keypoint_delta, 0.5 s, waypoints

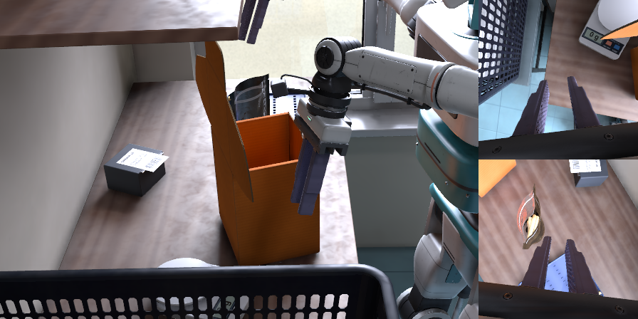R -26 724 1728, -33 91 -26, -73 -7 67, 23. L 63 713 973, -25 96 -15, -25 9 96, 30. Base. Camera 1045, -3 54 84, 100 6 0

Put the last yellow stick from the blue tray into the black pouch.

R549625596397454515429447535 L500500500
